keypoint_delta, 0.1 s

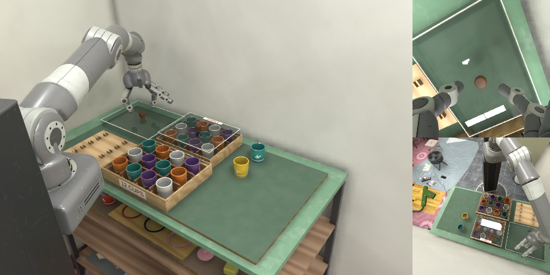R -315 729 1467, -1 100 7, 93 -2 38, 64, tips 0 -45 176, 30 125 156, 0 43 178, -30 124 158. Base. Camera 835, -2 52 85, 100 5 0

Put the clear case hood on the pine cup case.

R500507500496500499504500502t500500500i500500500m500500500r500501499 B500500500
